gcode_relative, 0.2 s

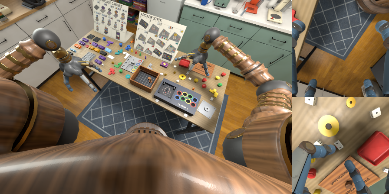R 684 -307 870, 0 0 -100, 89 -46 0, 38, tips 0 -29 179, 146 0 157, 0 29 179, -142 0 161. L 416 456 969, 0 0 -100, -64 -77 0, 195, tips 0 110 179, 110 0 179, 0 -110 179, -110 0 179. Base. Camera 84 17 1523, 41 4 -91, 11 -99 1

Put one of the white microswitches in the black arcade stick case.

T1 G91 G1 X-0.3 Y-0.1 Z-0.9 A0.0 B0.1 C2.6 S38.8
T1 M100 (ring) -2.1 0.0 -1.4
